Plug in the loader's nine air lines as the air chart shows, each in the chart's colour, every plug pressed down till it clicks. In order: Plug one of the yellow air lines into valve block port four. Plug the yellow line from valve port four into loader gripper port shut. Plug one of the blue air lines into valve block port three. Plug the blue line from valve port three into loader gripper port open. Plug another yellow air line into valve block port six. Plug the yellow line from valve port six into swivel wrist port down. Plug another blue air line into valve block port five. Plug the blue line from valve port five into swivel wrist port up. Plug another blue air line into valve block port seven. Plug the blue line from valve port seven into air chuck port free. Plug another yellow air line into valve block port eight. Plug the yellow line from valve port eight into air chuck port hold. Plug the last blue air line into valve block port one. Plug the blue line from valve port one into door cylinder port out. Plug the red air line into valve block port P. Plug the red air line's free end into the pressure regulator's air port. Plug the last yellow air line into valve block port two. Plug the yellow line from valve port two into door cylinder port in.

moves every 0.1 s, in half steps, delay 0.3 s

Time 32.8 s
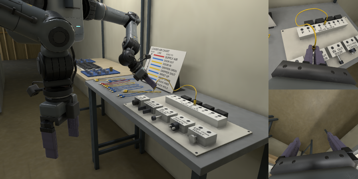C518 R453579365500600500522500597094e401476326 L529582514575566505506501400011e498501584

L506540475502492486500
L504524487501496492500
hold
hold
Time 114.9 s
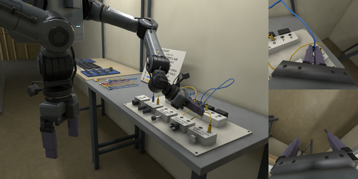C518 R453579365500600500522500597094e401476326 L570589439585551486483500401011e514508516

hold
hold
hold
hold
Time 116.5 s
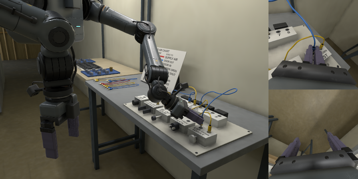C518 R453579365500600500522500597094e401476326 L570597438585550486484500401011e512511513

L492528501
L492524501
L492520501
hold
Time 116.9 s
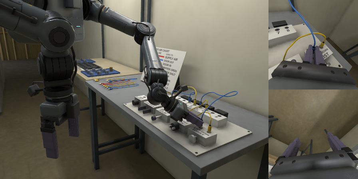C518 R453579365500600500522500597094e401476326 L570599438585550486484500401011e512512512

hold
hold
hold
L496510501501502504500
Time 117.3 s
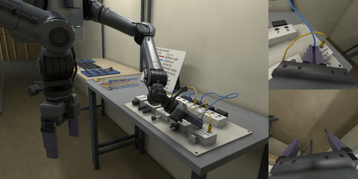C518 R453579365500600500522500597094e401476326 L570599438586550486484500401011e512512512

L500502500500500500511
L500500500
hold
hold
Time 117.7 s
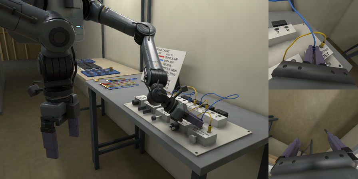C518 R453579365500600500522500597094e401476326 L570599438586549486484500401011e512512512

hold
hold
hold
hold
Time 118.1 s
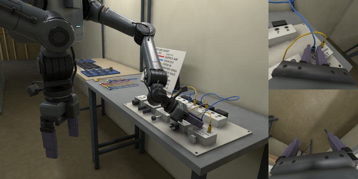C518 R453579365500600500522500597094e401476326 L570599438586550486484500401022e512512512

L476486504
L453470512
L449452525501502504500
L455442536503506508500
L460434551504508513500
L462434567503508518500e508480608
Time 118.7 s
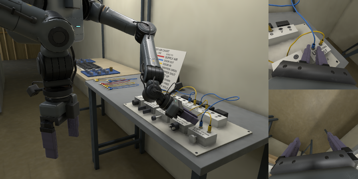C518 R453579365500600500522500597094e401476326 L562593441585551485483500401022e514510519

L465450585505508519500e498484612
L465470595506508521500e488486611
L464486603506508523500e479482609
L465496607508506523500
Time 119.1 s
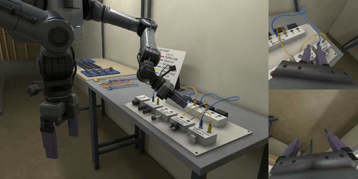C518 R453579365500600500523500597094e400476326 L553580455577561482477500403022e516505542

L465500607508506525500
L465500607508506525500
L463498607508504525500
L459500606508502525500
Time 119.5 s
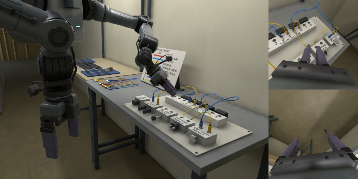C518 R453579365500600500522500597094e400476326 L545578477564574481471500404022e510500565

L455502607508498525500e452468577
L453504607508496527500e449468571
L452504605508496527500e444472566
L450502603508496527500
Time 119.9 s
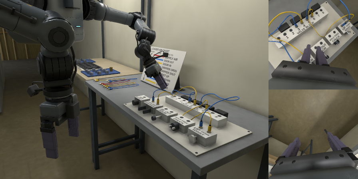C518 R453579365500600500522500597094e400476326 L536577500549586484470500405022e500494584

L446504604508492527500
L446508602508490527500
L442512601508490527500
L439514599506488527500
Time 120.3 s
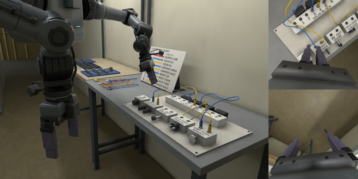C518 R453579365500600500522500597094e400476326 L524578523532594491473500404022e486489598

L437516595506484525500
L436518594506482525500
L434520590505480528500
L432520590503480528500
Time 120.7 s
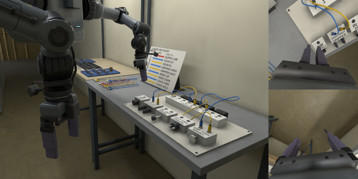C518 R453579365500600500522500597094e400476326 L511581545513599498483500402022e471486607

L431522588500478526500
L429522587500476526500
L426522581500476526500
L426524579500474524500
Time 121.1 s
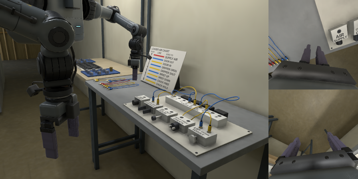C518 R453579365500600500522500597094e401476326 L496585564493600500498500400022e457484613

Re500500498 L425524577498472525500e451494508
L425522575496470525500
L427524573494470523500
L425526573494472523500
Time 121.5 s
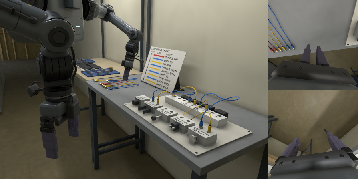C518 R453579365500600500522500597094e401476326 L479590582474596495519500402022e446481615

L431532564493474519500
L442542552492476515500
L454544540494480513500
L468536528497486509500
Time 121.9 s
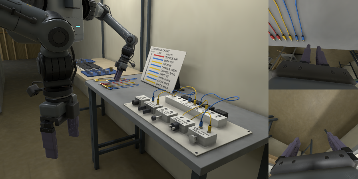C518 R453579365500600500522500597094e401476326 L463596597461590483539500408022e441480615

L484520515
L495506505500498500500
hold
L500500500
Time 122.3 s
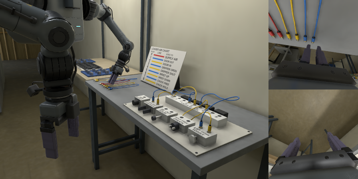C518 R453579365500600500522500597094e401476326 L456604603457587476549500413022e444482615

hold
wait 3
L502524500
L502546502500498500500
L502546500
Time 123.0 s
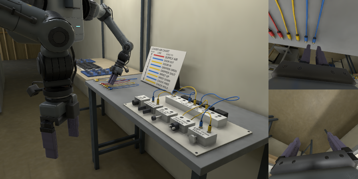C518 R453579365500600500522500597094e401476326 L456604603457587475550500413022e444481615

L500536500
L500520500
hold
L500502500500500500500
